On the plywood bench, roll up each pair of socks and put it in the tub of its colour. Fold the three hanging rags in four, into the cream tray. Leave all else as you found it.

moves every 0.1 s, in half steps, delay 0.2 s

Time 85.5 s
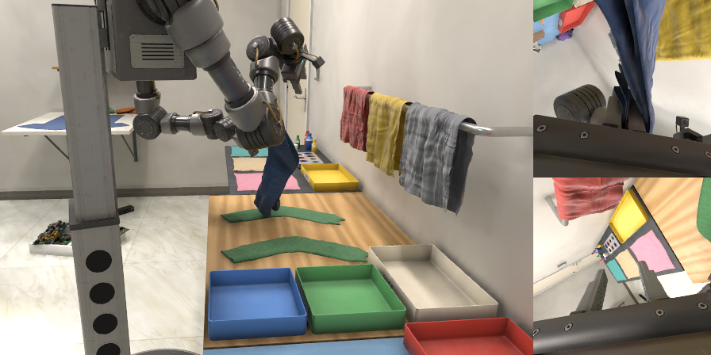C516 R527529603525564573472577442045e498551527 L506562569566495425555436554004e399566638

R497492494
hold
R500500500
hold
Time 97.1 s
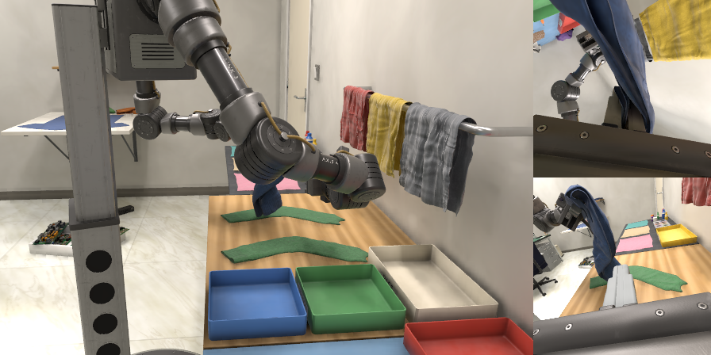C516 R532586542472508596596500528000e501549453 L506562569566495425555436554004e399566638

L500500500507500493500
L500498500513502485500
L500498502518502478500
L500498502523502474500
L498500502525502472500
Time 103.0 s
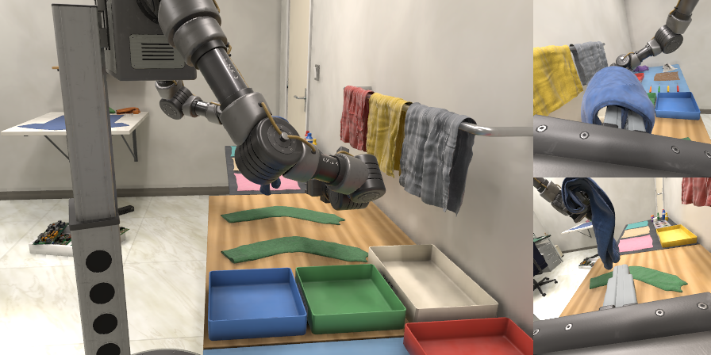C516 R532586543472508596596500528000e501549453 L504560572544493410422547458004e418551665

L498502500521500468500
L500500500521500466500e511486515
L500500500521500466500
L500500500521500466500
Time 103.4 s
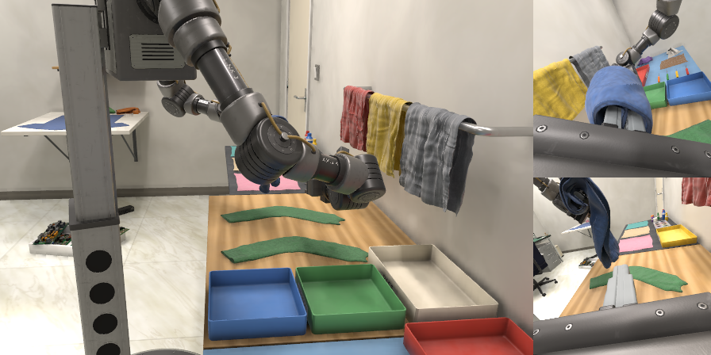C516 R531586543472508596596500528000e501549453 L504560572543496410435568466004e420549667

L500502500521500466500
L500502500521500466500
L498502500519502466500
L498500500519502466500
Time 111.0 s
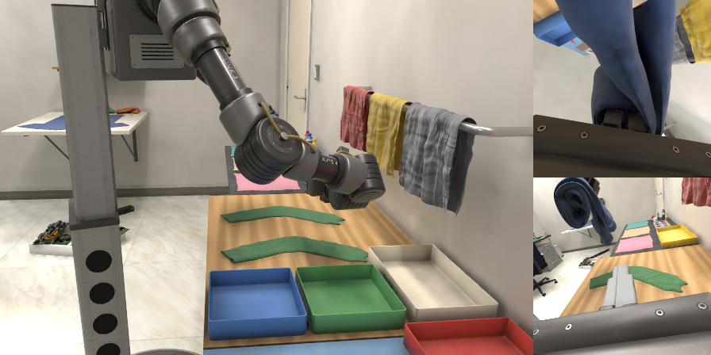C516 R531586543472508596596500528000e501549453 L503561572535516408572433515004e447519681

L500502504508504483500e576438457
L500502502505502490500
hold
hold
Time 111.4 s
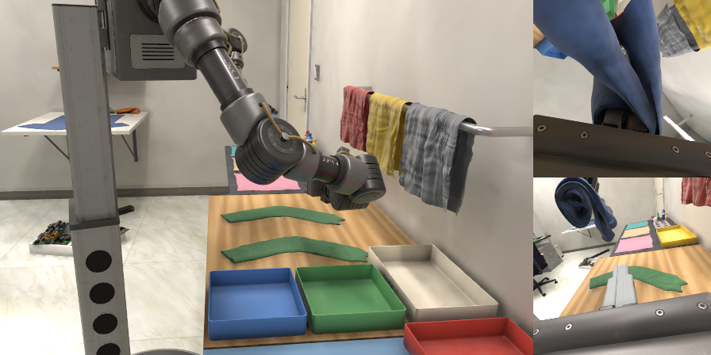C516 R532586542472508596596500528000e501549453 L504561572534518408562422508004e467501674

hold
hold
hold
hold
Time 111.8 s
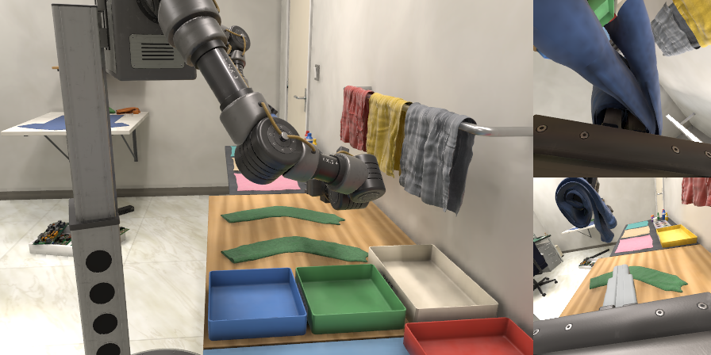C516 R531586543472508596596500528000e501549453 L504561572534518408560420507004e468499673

hold
hold
hold
hold
R498486500494498499510e496494483
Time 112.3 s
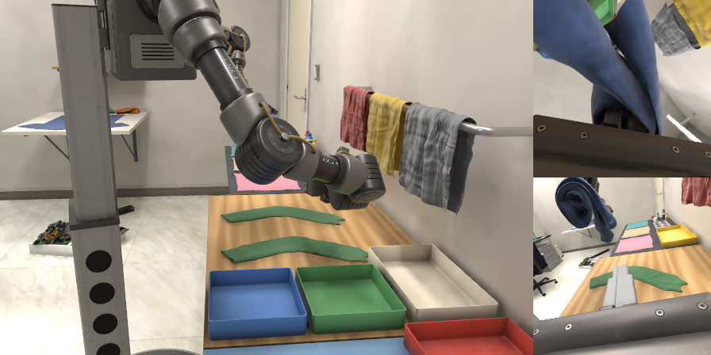C516 R531586543472508596596500528000e501549453 L504561572534518408560420507004e468499673

R494470501486496499517e495486469
R489448505476494498500e498480462
R485434509470492497514
R483428510468490497500
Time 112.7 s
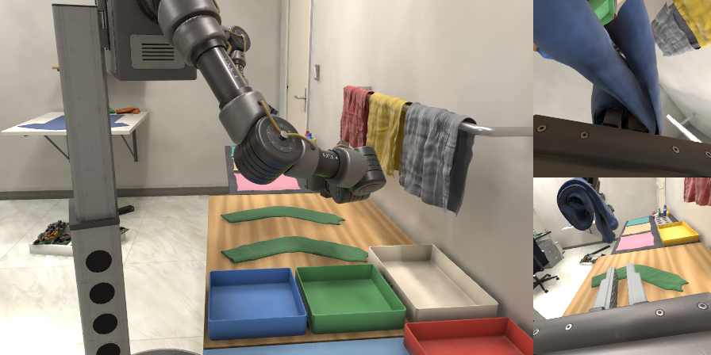C516 R531581543470516594595502531017e501547448 L504561572534518408560420507004e468499673

R485430513466490497511e538458480
R487432515466488497500e556446485 L500500502
R484436517466488497512e569438495
R482442516466488499500e573438509
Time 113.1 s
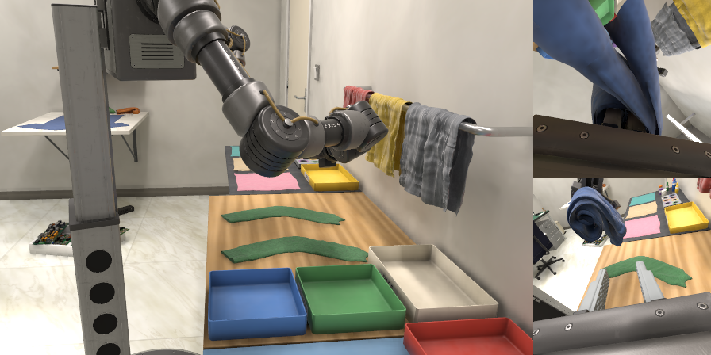C516 R527568545464537586593507536039e507540444 L504561572534518408560420507004e468499673

R482446518466490497511e574436521
R482452518464490497500e575438535
R482460520466488497512e574440547
R482468520466488499500e571442557
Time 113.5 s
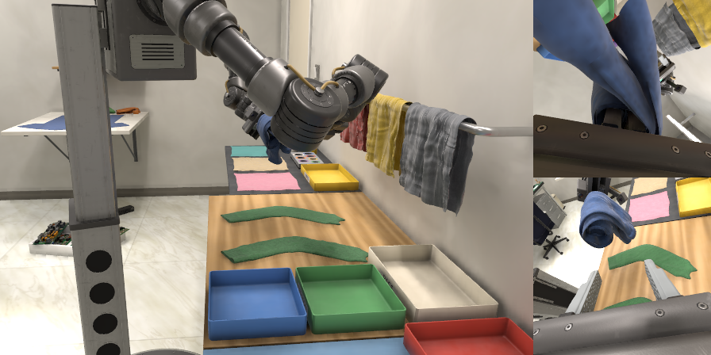C516 R524557549460556572591514540063e521528447 L504561572534518408560420507004e468499673

R484474523466488499507e568440565
R484484523464490497500e563440574
R483490527464488497505e559440580
R481492532464488497500e557434594
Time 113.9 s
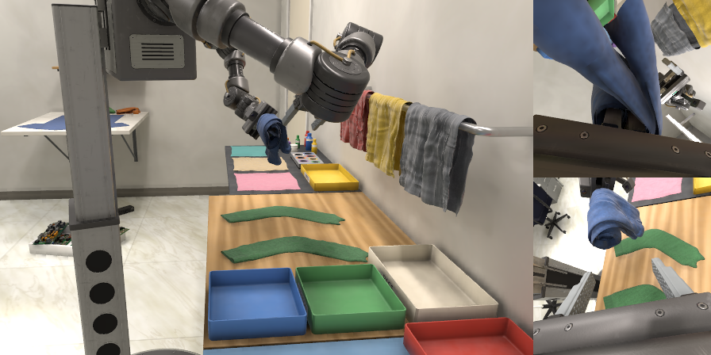C516 R521553552456569557588521542082e531520456 L504561572534518408560420507004e468499673

R482492540464488497504e552426602
R481494546466490497500e546420611
R483496549466490497504e535420614
R482496544466490497500e525420617
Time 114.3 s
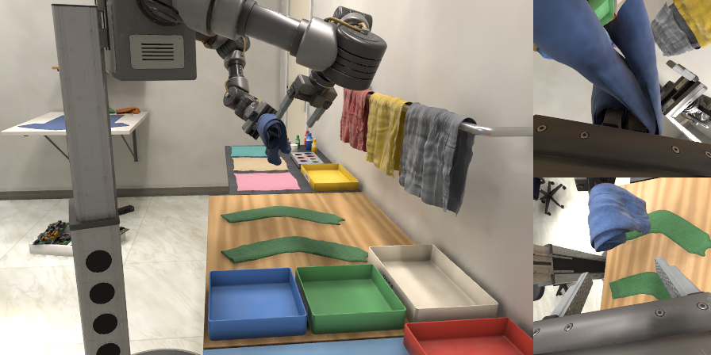C516 R517551560454582533585530542091e544503478 L504561572534518408560420507004e468499673

R480496540464488497505e514418622
R479496530464488497500e505420619
R478502522466490497500e494432604
R473524511478494496500e493460570
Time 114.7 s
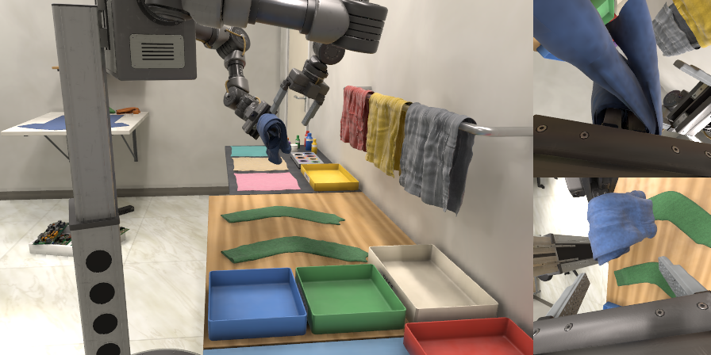C516 R514551568454588510583539541100e547488501 L504562572534518408560420507004e468499673

R463552504e495488536
R462570498e497506514
R464572497e497508512
R472562495e497516508
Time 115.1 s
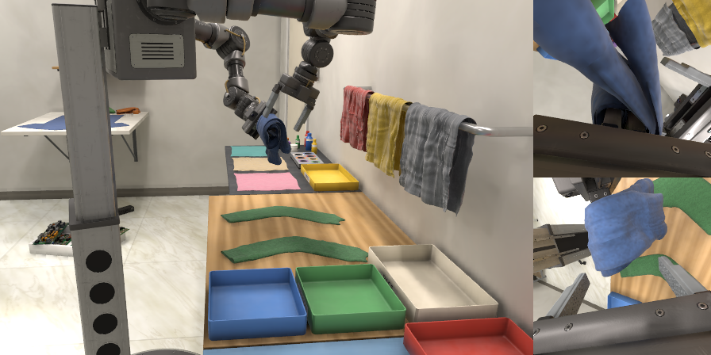C516 R508559569455590499582541539100e546483511 L504561573534518408560420507004e468499673

R478546498
R488526501
hold
R500500500500500500500
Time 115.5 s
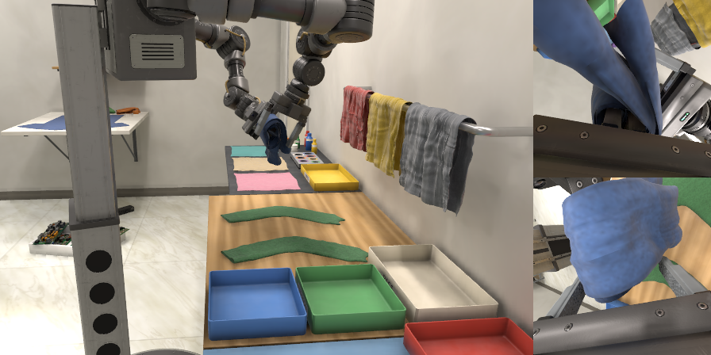C516 R504568569455589500582541539100e546486512 L504562572534518408560420507004e468499673

hold
hold
hold
hold
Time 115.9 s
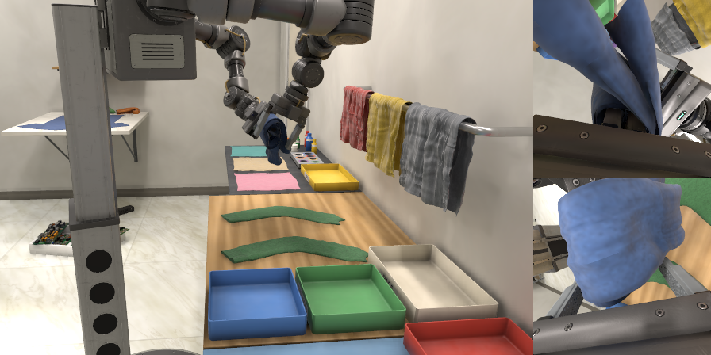C516 R503568569455589500582541539100e546487512 L504561572534518408560420507004e468499673

R500500500500500500497
R498500500
hold
R498500500500500500497
hold
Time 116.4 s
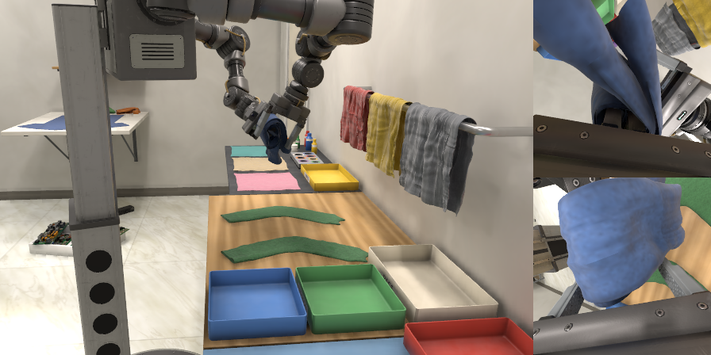C516 R503568569455589500582541539097e546487512 L504561572534518408560420507004e468499673

R498500500500500500497
hold
R500500498500500500497
hold
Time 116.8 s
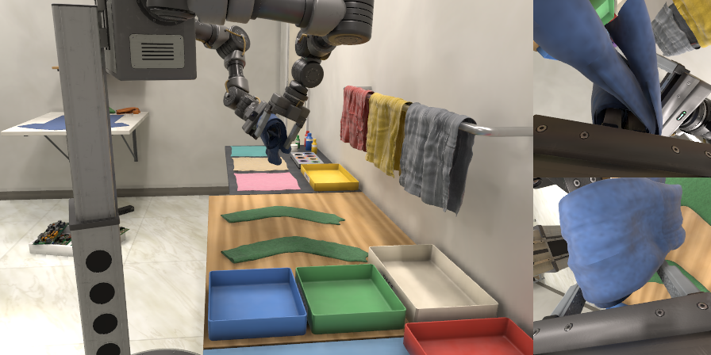C516 R503568569455589500582541539091e546487512 L504561572534518408560420507004e468499673

R500500498500500500497
R498498500
R498498500500500500497
hold
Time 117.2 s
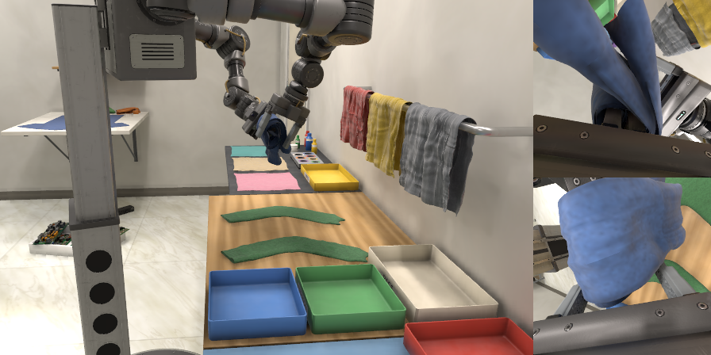C516 R503569569455589500582541539085e546487512 L504561572534518408560420507004e468499673

R498500500500500500497
hold
R500500500500500500497
hold
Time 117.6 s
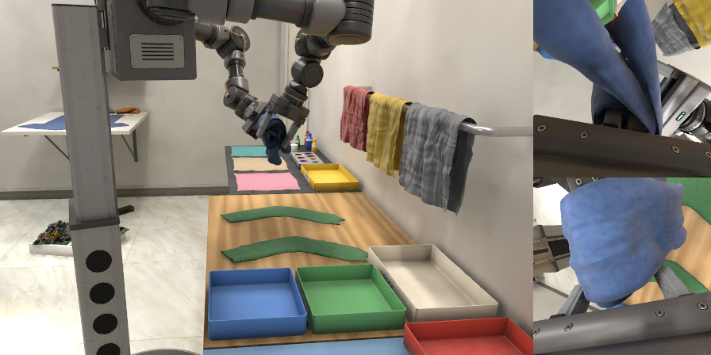C516 R503568569455589500582541539079e546487512 L504561572534518408560420507004e468499673

hold
R500500500500500500497
R498500500
R498500500500500500497
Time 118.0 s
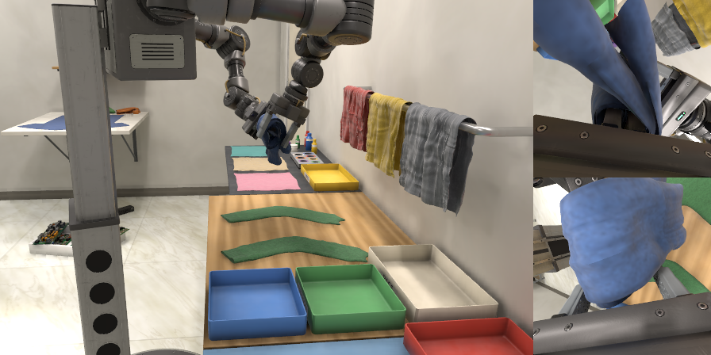C516 R503568569455589500582542539076e546487512 L504561572534518408560420507004e468499673

hold
R498500500500500500497
hold
R500500498500500500497
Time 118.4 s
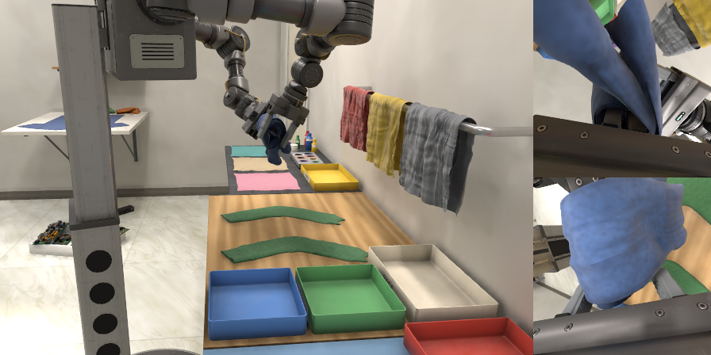C516 R503568569455589500582542539067e546487512 L504561572534518408560420507004e468499673

hold
R500500500500500500497
R498500500
R498500500500500500497
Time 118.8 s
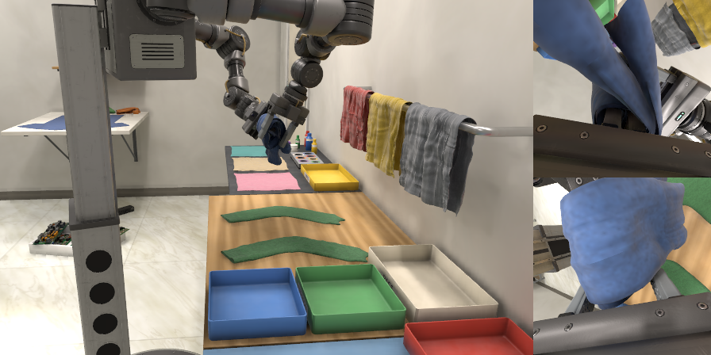C516 R503568569455589500582542539064e546487512 L504561572534518408560420507004e468499673

hold
R498500500500500500497
hold
R500500500500500500497
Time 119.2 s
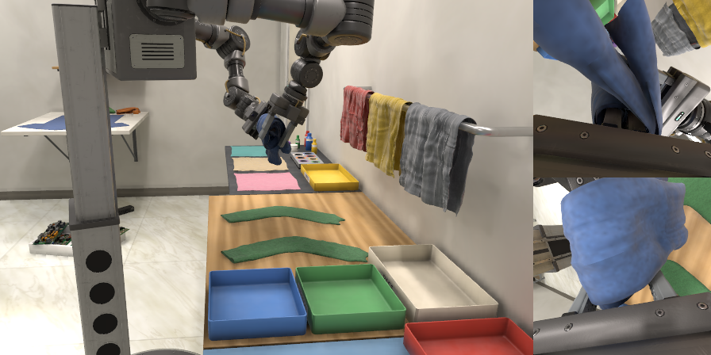C516 R502568569455589500582542539058e546487512 L504561572534518408560420507004e468499673

R500498500
R500498500500500500497
hold
R500500500500500500497
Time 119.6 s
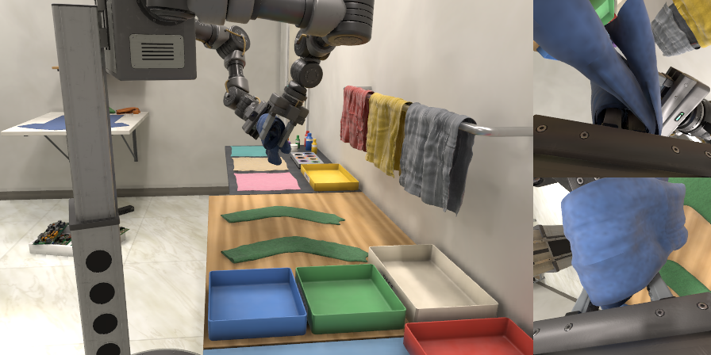C516 R502568569455589499582542539050e546487512 L504562572534518408560420507004e468499673

hold
R500500500500500500497
hold
R500500500500500500497
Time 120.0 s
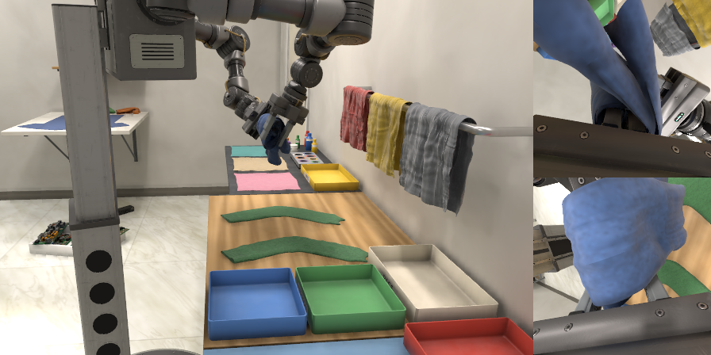C516 R502568569455589499582542539044e546487512 L504561572534518408560420507004e468499673

hold
R500500500500500500497
hold
R500500500500500500497
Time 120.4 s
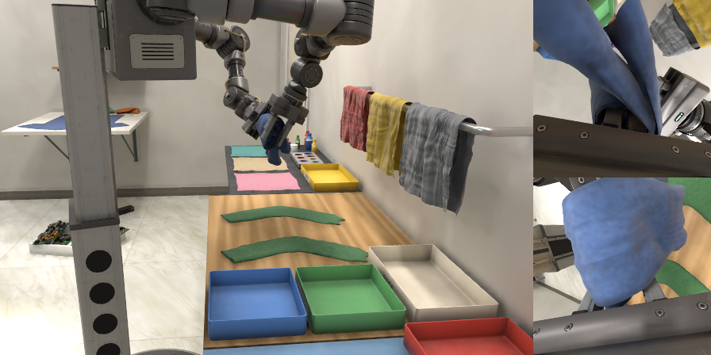C516 R502568569455589499582542539039e546487512 L504561572535518408560420507004e468499673

hold
R500500500500500500497
hold
R500500500500500500497
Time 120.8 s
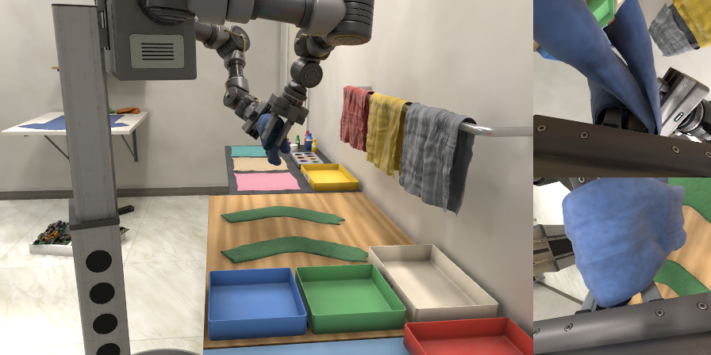C516 R502568569455589499582542539037e546487512 L504562572535518408560420507004e468499673

hold
R500500500500500500497
hold
R502500500500502500497
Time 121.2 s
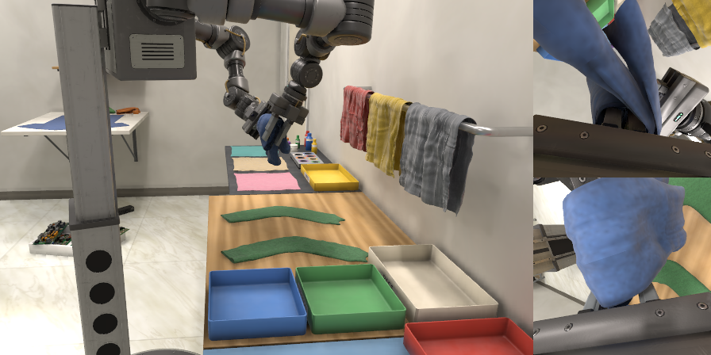C516 R502568568455589499582542539030e546487512 L504562573535518408560420507004e468499673

hold
R502500502500500500497
hold
hold
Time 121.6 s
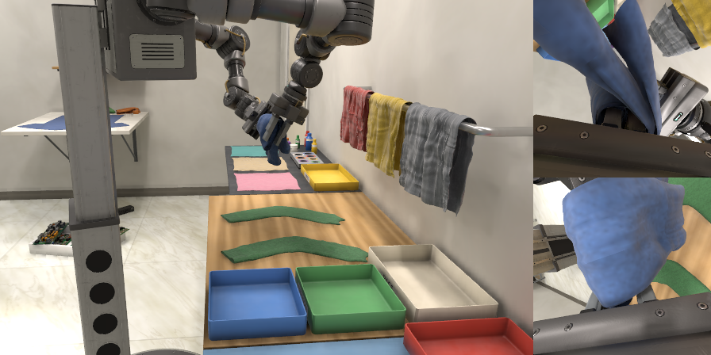C516 R502568568455589500582542539027e546487512 L504562573535518408560420507004e468499673

hold
R500500500500502500497
hold
R500500500500500500497
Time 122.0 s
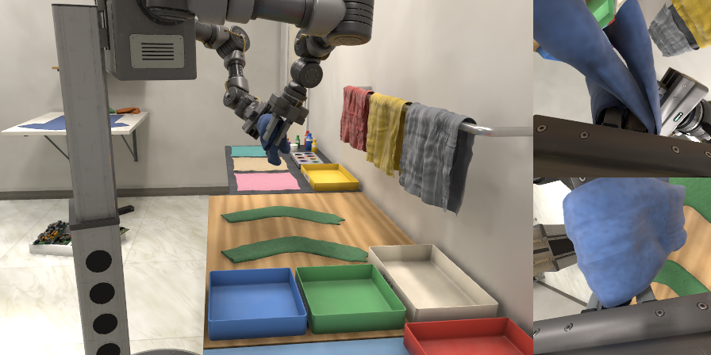C516 R502568568455589499582542539026e546487512 L504562573535518408560420507004e468499673

hold
R502500502500500500497
hold
R502500502500502500497
hold
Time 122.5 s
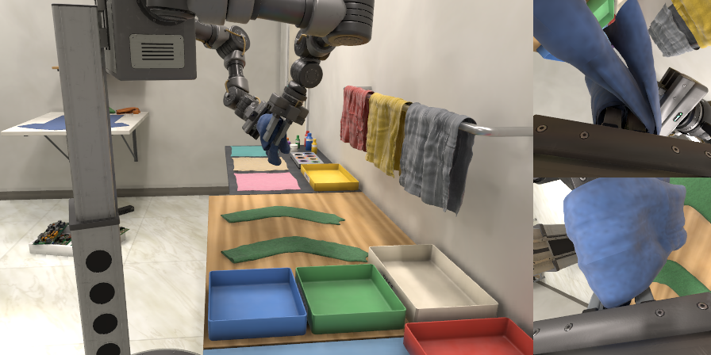C516 R502569568455589499582542539024e546487512 L504562573535518408560420507004e468499673

R500498500500500500497
hold
R500500502500500500497
R502500502
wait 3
L500500500500500500500
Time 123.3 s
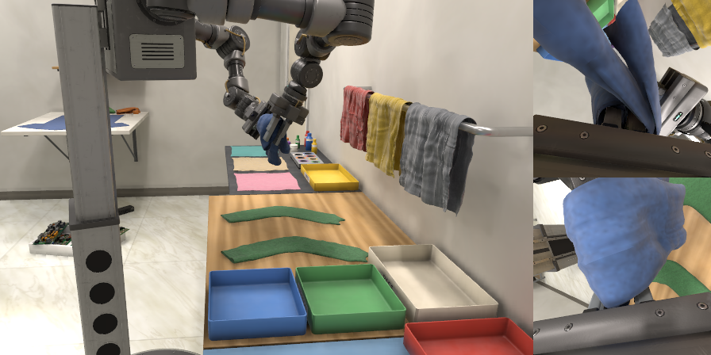C516 R502568568455589499582542539023e546487512 L504562573535518408560420507004e468499673

hold
R500500502500500498497
hold
R500500500500500500500 L500500500500500500500
R500498500500500500497
hold
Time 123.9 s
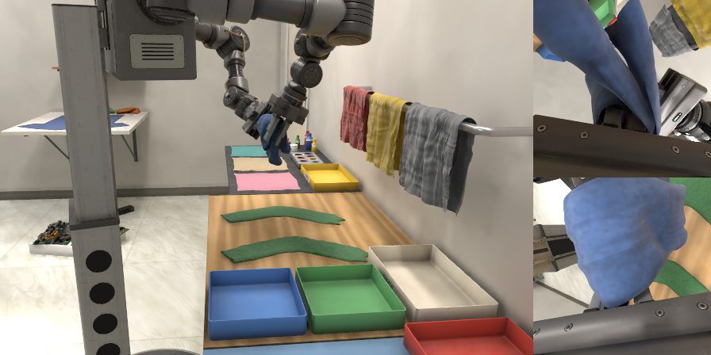C516 R502568568455589500582541539022e546487512 L504562573535518408560421508004e468499673

R500500500500500500497
hold
L500500498500500500510
R500498500500500500497 L500500498500500500508
hold
R498500502500500500497
hold
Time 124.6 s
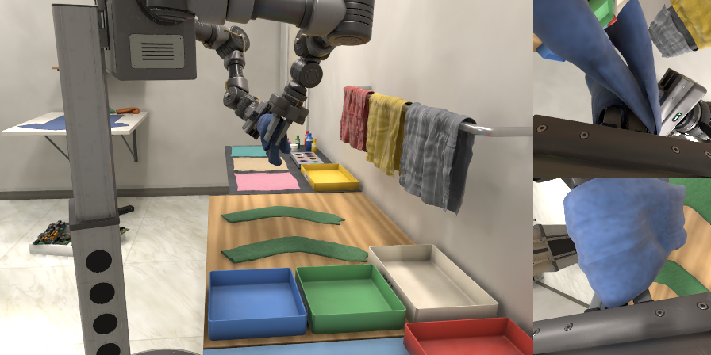C516 R503568568455589500582541539021e546487512 L504562573535518408561421508010e468500673

R498500502500500500497
R500500500
R500500496500500500497 L500498498
R503502492
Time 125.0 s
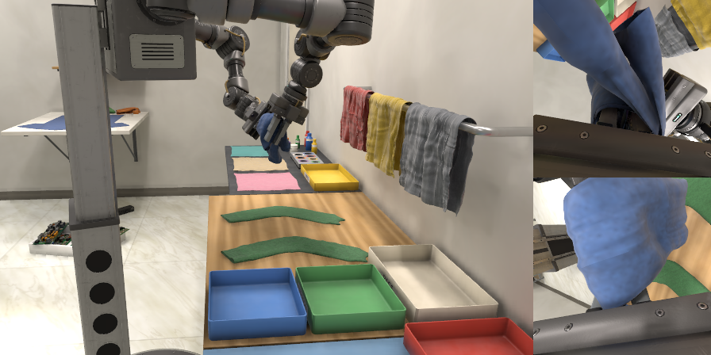C516 R502568568455589500582541539019e546487512 L504562573535518408561421508012e468499674

R503502486500502500497
R506504482500500500497
R508504481500500500497
R508504481500500500497
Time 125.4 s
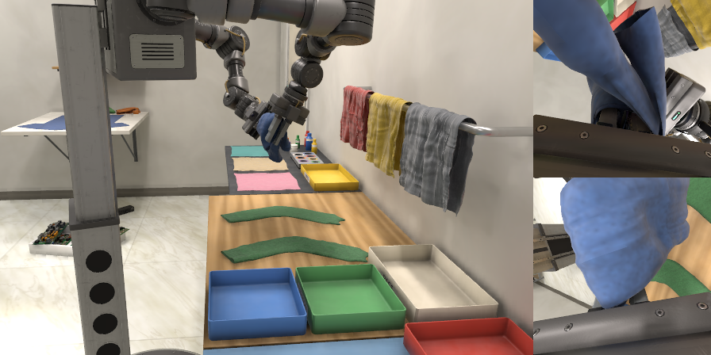C516 R503569567455589500582541539014e546487509 L504562573535518408561421508012e468499673

R508504479500500500497
R508504479
R508504479500500500497
R503502486
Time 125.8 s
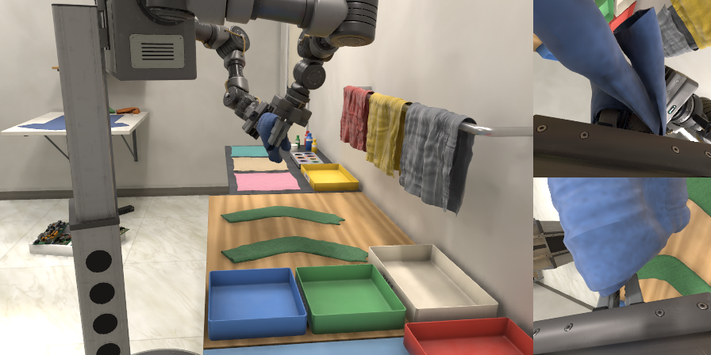C516 R505569563455589500582541539008e547488505 L504562573535518408561421508012e468499673

R501502494498500500497
hold
R500500500
hold
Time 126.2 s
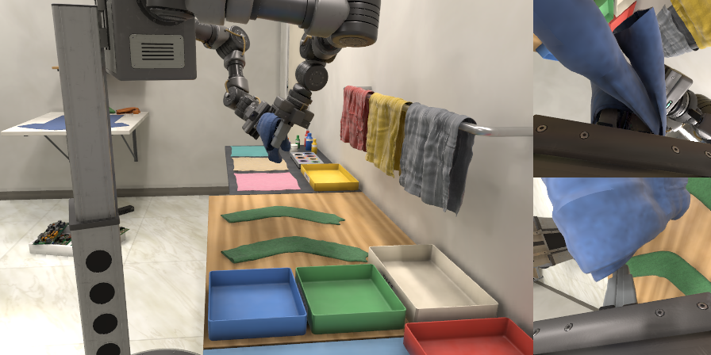C516 R505570561455589500582541539000e547488504 L504562573535518408561421508012e468499673

hold
R500500498500500500540 L500500498500500500497
R500500500500500500540
R500500500500500500540
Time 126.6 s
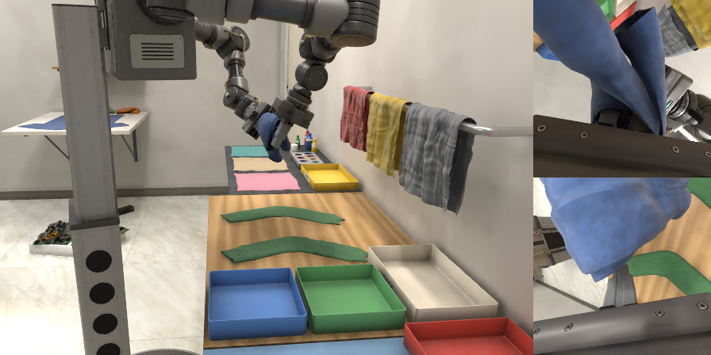C516 R505570561455589499582541539000e547488504 L504562573535518408561421508012e468499673

R500500502500500500540 L500500502500500500497
R500500500500500500529
L500500500500500500504
R498500498500500500540
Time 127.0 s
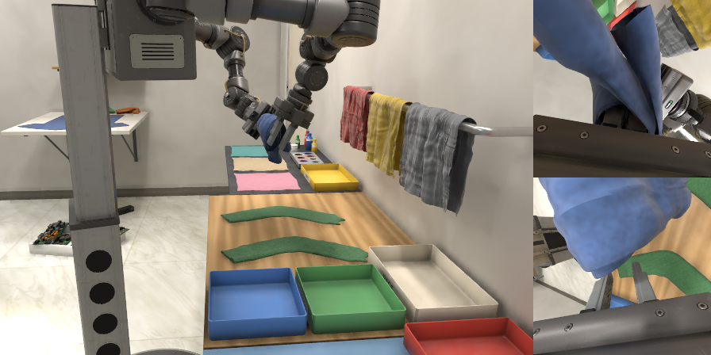C516 R505570561455589499582541539036e547488504 L504562573535518408561421508005e468500673

R498500500500500500540
R500500500500500500540
R500498500500500500527
hold
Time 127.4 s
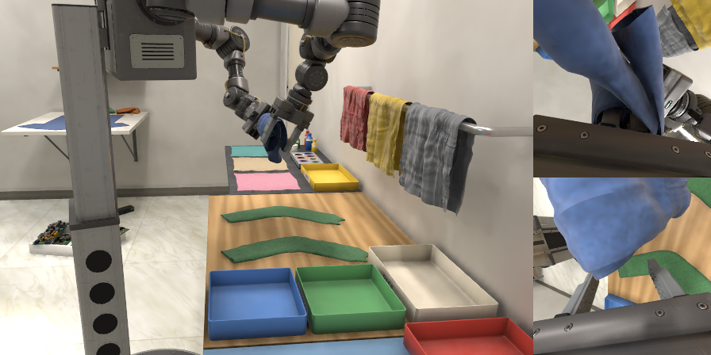C516 R505570561455589499582541539086e547488504 L504562573535518408561421508008e468500673

hold
R500500502
R497498510
R492496519
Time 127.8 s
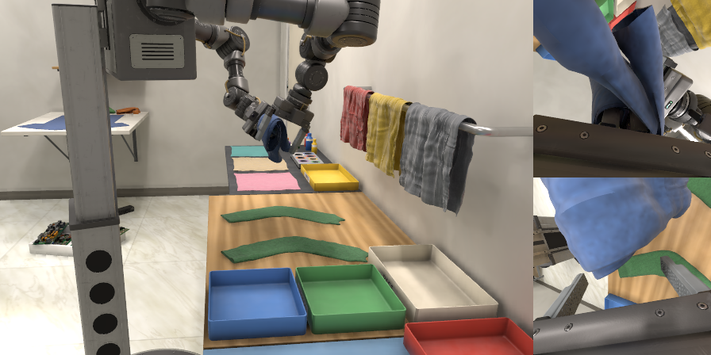C516 R505570561455589499582541539105e547488504 L504562573535518408561421508008e468500673

R487494535
R484492545
R483490551
R483490547
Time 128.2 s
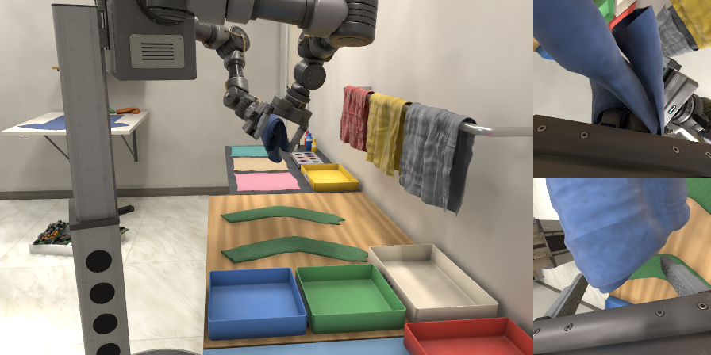C516 R503569566455589499582542539105e546488510 L504562573535518408561421508008e468500673

R486492539
R489494529
R492496517
hold
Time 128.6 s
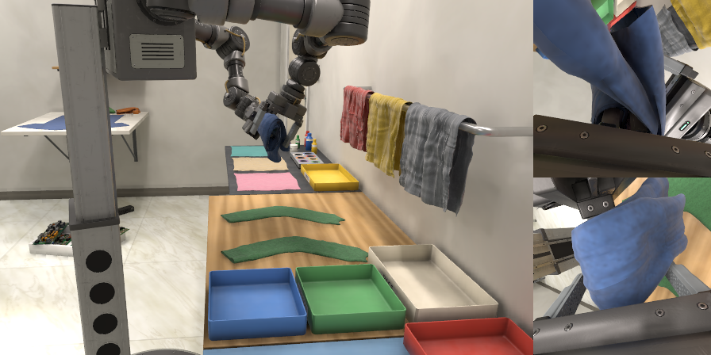C516 R501567574455589499582542539105e544487517 L504562573535518408561421508008e468500673

hold
hold
hold
hold
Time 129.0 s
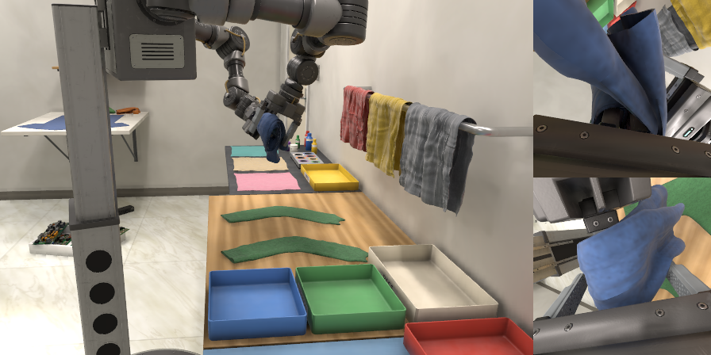C516 R500567575455589499582542539105e544487518 L504562573535518408561421508008e468500673

R500502500500500500497
R498504500500500500496
R498506500
R496506500500500500497
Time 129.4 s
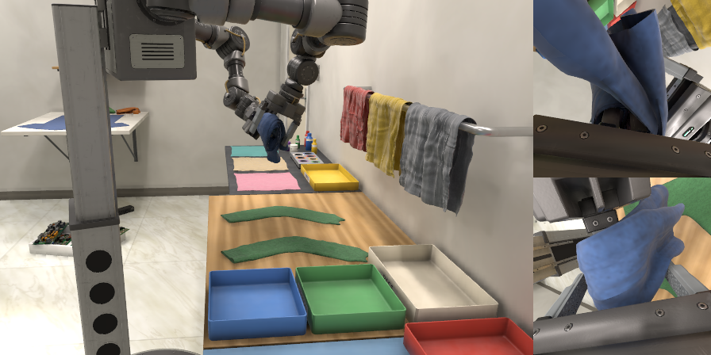C516 R500568575455589499582542539101e544488518 L504562573535518408561421508008e468500673

R496506500
R496504500500500500497
hold
R500502498500500500497
